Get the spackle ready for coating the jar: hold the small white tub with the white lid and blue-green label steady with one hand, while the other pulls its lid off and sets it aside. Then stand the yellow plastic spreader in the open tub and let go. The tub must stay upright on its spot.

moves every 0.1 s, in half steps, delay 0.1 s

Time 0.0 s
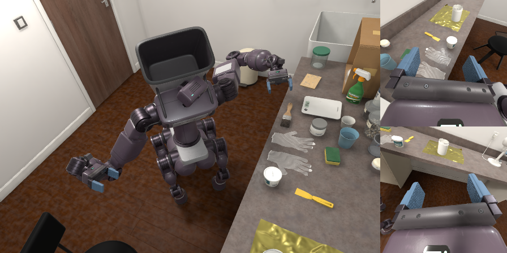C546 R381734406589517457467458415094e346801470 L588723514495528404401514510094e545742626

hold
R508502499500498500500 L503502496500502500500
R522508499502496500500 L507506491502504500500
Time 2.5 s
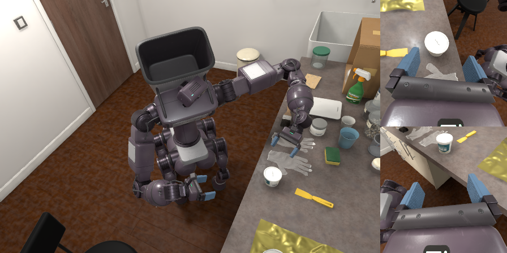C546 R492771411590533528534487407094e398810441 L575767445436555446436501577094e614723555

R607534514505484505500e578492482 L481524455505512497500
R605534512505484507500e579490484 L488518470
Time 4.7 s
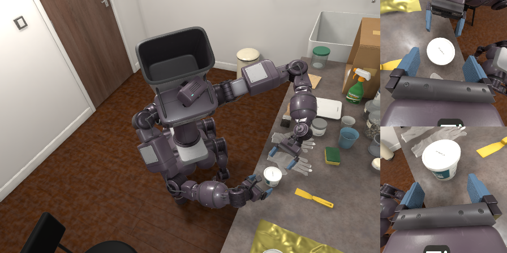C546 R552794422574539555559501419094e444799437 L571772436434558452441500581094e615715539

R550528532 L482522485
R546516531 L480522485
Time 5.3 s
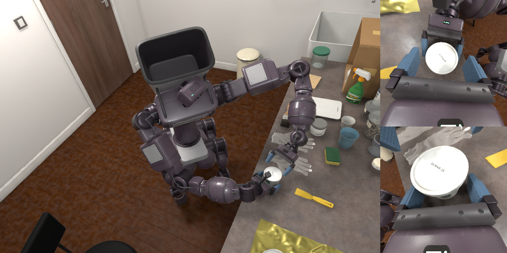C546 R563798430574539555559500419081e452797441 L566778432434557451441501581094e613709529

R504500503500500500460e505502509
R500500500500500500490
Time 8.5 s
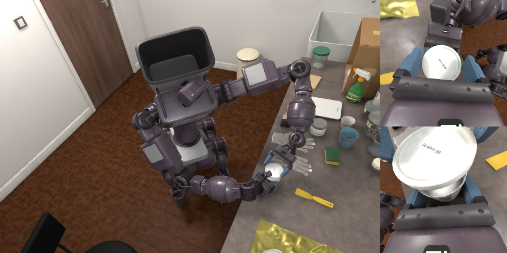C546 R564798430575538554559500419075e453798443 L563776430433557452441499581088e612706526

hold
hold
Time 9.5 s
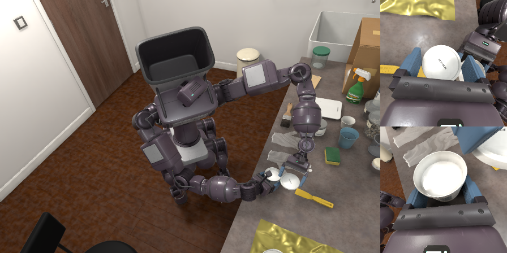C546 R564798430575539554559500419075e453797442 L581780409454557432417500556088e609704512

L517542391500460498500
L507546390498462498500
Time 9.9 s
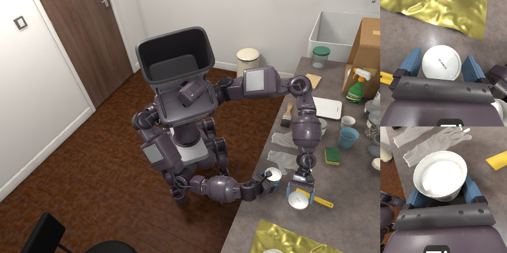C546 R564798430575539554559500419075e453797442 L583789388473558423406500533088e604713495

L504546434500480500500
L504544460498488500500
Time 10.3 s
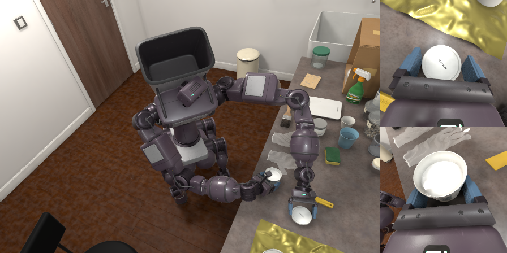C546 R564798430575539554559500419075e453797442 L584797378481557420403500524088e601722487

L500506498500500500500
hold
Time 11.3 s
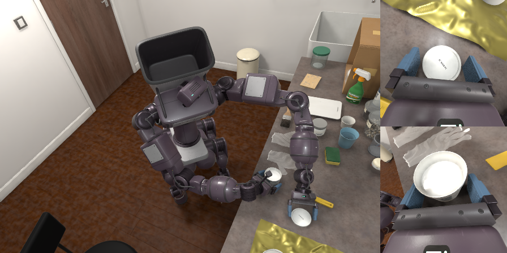C546 R563797430575539554559501419094e452797442 L584797378481557420403500524094e601722487

R467448477 L506450515502494500500
R462428474 L511452520502486500500
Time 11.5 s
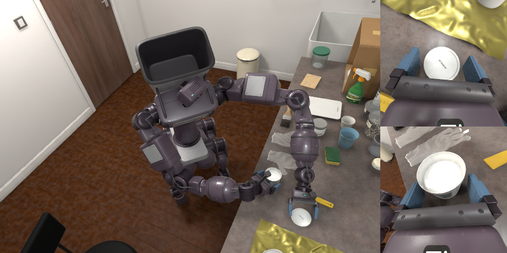C546 R561794428575539554558501419094e450797439 L584793379481557420403500523094e602717489

R459418476 L516464525504478499500
R446422480e474490472 L525482524506470499500
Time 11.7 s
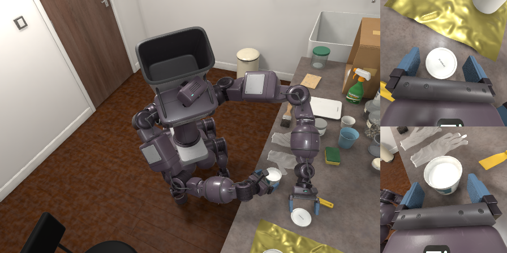C546 R557786425575539554559500419094e448795436 L586788381486558420402500517094e602713491

R432432483e463500478 L525490520506464499500
R412450491500498500500e446514484 L529498521506462499500
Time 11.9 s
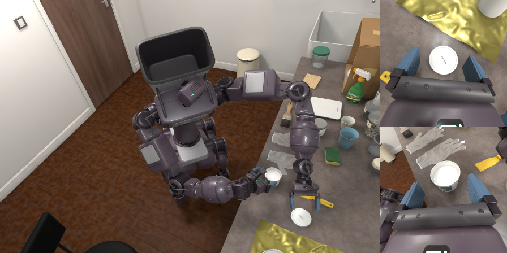C546 R551778423575539554558500419094e444795434 L588786383495560420400500506094e603712493

R402462493e435520486 L529498521506462501470
R393474496e427524491 L533498521506462501500
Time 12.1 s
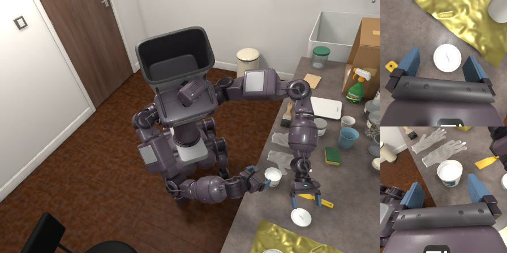C546 R542773423574539554559500419094e438797432 L591786385506561421400500493094e604711495

R393476496e426522495 L531498519506462501500
R397480496e428520497 L534498517506462501500
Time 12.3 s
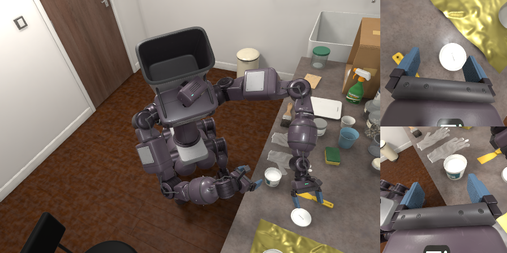C546 R531771422574539554559500419094e430799431 L594786387516563424402500480094e604711495

R406486496e433516500 L536500518506462501500
R428490497e449512500 L538502516506462501500
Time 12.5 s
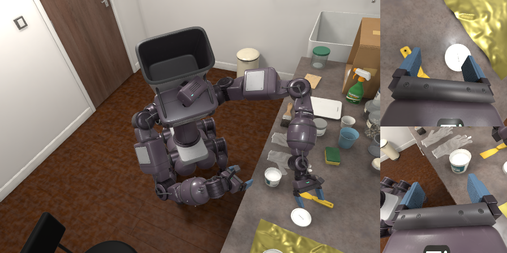C546 R521769422575539554559500419094e423801431 L598786389525565428406500467074e604711495

R454494499 L538500516506462503500
R478498501 L538502516506462503500
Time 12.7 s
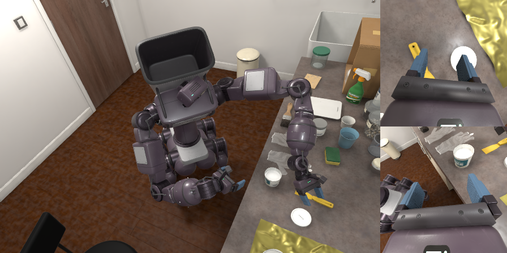C546 R515767421575539554559500419094e420802431 L601786391534566433411500455064e604711495

L540504514506462503500
L540504514506462503500
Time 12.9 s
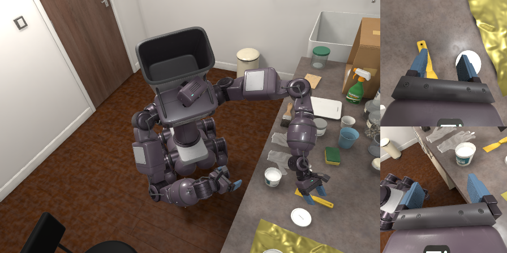C546 R513767421574539554559500419094e419802431 L605786393541568439417500444064e603710494

L543504513506462503500
L543504513506464503500
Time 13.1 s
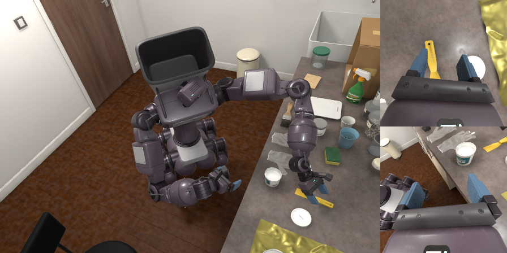C546 R513767421574539555559500419094e419802431 L610787394548569446425500433064e602710492

R500500500 L539502510504466503500
L531502509502474502500
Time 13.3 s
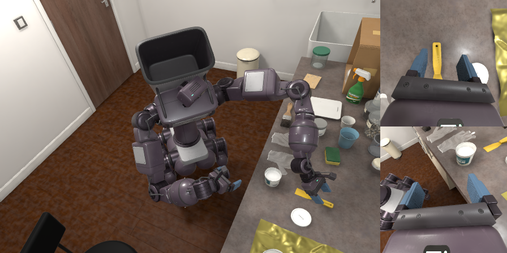C546 R513767421574539555559500419094e419802431 L614787395553571454434500425064e602710491

L519502505502482502500
L512502504
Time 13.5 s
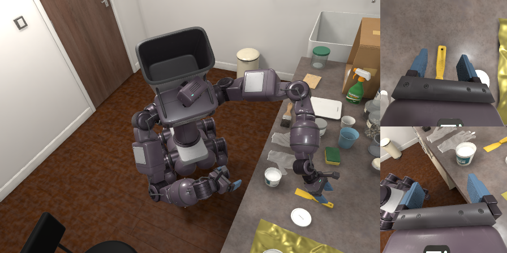C546 R513767421574539555559500419094e419802431 L617787396556571459441500419064e601711490

hold
hold
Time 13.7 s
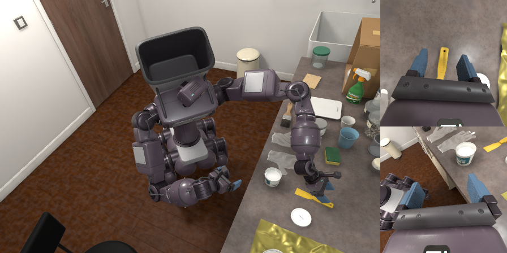C546 R513767421574539555559500419094e419802431 L617787396557572460443500418064e601711490

hold
L505508493
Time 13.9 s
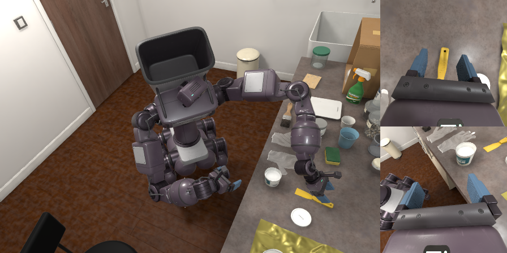C546 R513767421574539555559500419094e419802431 L617787396557572460443500418064e601711490

L510520487
L517534480500502500500
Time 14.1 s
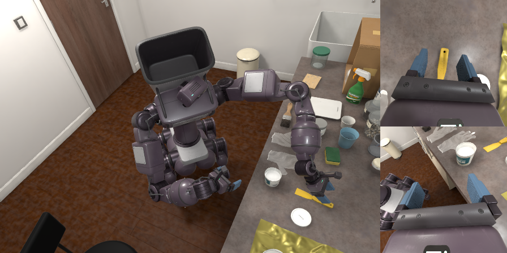C546 R513767421574539555559500419094e419802431 L618789395557572460443500418064e600711488

L519540479e491528478
L515536480
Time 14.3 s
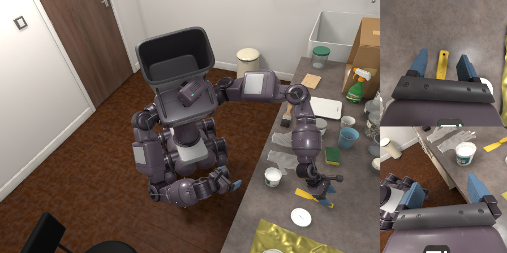C546 R513767421574539555559500419094e419802431 L620793393557572460442500419064e599714486

L510532489500502500460
L503522494500502500460
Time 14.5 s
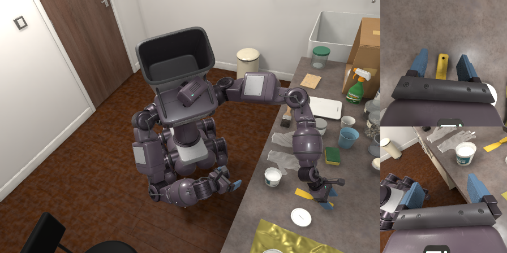C546 R513768421574539555559500419094e419802431 L621796391556572460442500419064e599716484

L502516498500500500460
hold
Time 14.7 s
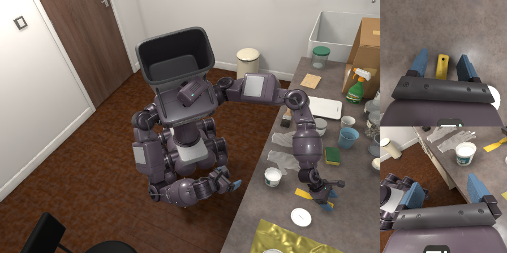C546 R513767421574539555559500419094e419802431 L622798391556572460441500419059e598717483

L502502500500500500460
L500500500500500500460
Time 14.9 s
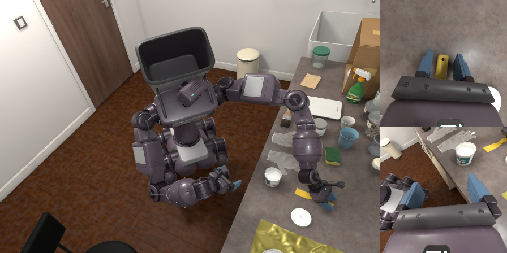C546 R513767421574539555559500419094e419802431 L622798391556572460442500419030e598717483

L500500500500500500470
hold
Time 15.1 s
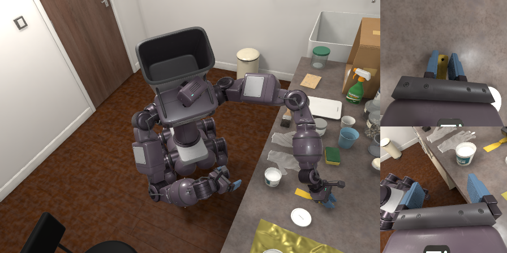C546 R513767421574539555559500419094e419802431 L622798391556572460442500419024e598717483

hold
hold
L498492502
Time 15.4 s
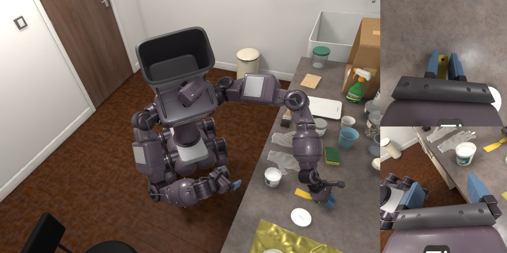C546 R513767421574539555559500419094e419802431 L622798391556572460442500419023e598717483

L493480503
L487458504498502500500
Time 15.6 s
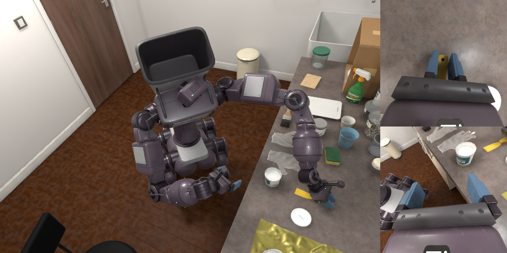C546 R513768421574539555559500419094e419802431 L621797391556572460442500419023e598716484

L479442505494504497500
L469422505489508490500
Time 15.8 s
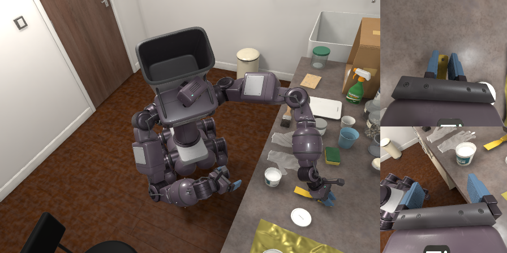C546 R513767421574539555559500419094e419802431 L619791392556571458441499420023e599713486

L461410504484512485500e520468543
L453404505476516482500
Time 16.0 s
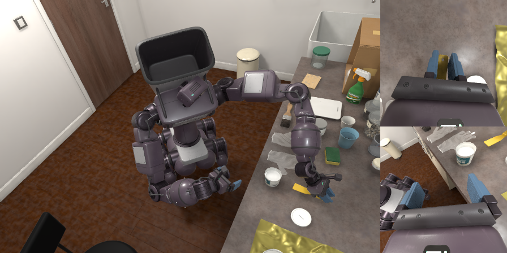C546 R513767421574539555559500419094e419802431 L615782392558566452437498422023e601710490

L450404507473518480500
L446410508473520478500
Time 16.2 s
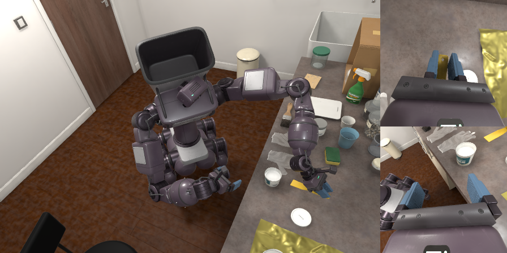C546 R513767421574539555559500419094e419802431 L611772393559557443432496426023e603707495

L444416510473520478500
L443428514473520478500
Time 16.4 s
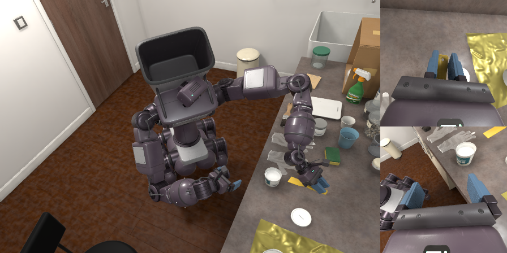C546 R513767421574539555559500419094e419802431 L605764394559547434427495432023e605705499

L441434515471520477500
L438444519471520477500
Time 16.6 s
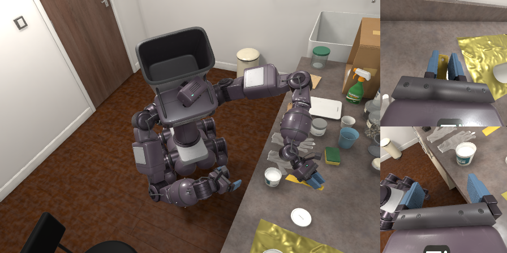C546 R513767421574539555559500419094e419802431 L599757396557535426422494437023e606704502

L438452523473520478500e511510522
L437464527473520478500e509510518
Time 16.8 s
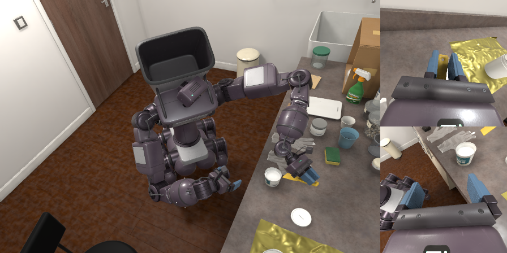C546 R513767421574539555559500419094e419802431 L593752398554523419418495443023e607705505

L439472529473520480500
L437482531473520480500
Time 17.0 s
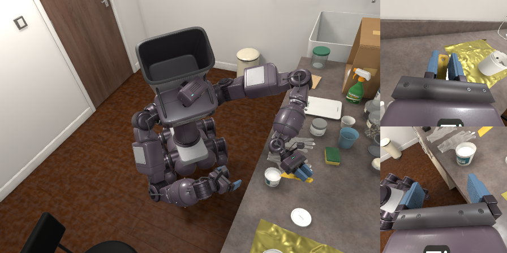C546 R513767421574539555559500419094e419802431 L586749401550512414414496450023e607706506

L441490531475518480500
L454498525480514483500
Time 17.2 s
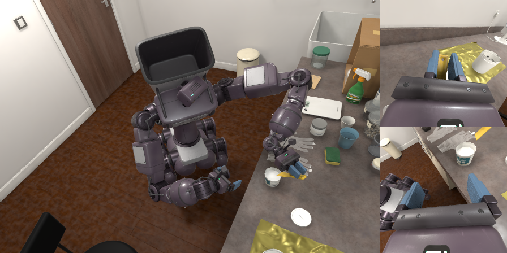C546 R513767421574539555559500419094e419802431 L580747404545501410411498455023e608706506

L469500518487510490500
L485500508493504495500
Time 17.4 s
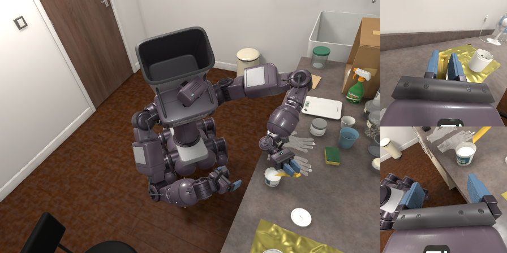C546 R513767421574539555559500419094e419802431 L577747406541494409409500459023e608707506

hold
hold
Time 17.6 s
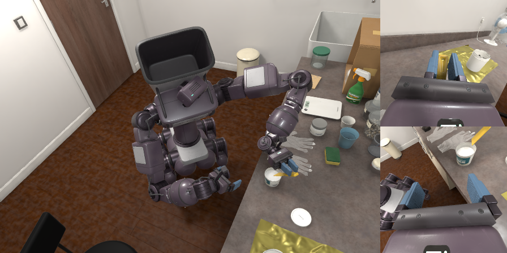C546 R513767421574539555559500419094e419802431 L576747407541492409409500459023e607707505

L500500500
hold
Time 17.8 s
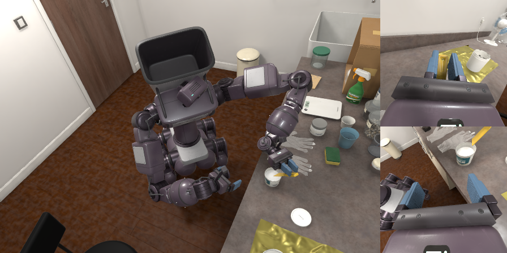C546 R513767421574539555559500419094e419802431 L576747407541493409409500459023e607707505

L500504502
L499514504
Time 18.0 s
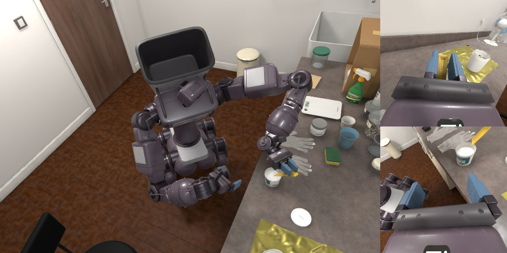C546 R513767421574539555559500419094e419802431 L576747407541493409409500459023e607707505

L496530512502500500500
L491544517
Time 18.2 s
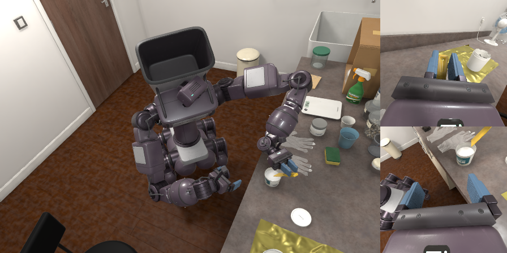C546 R513767421574539555559500419094e419802431 L576750408541493409409500459023e607707504

L491550521502500500500
L491548521
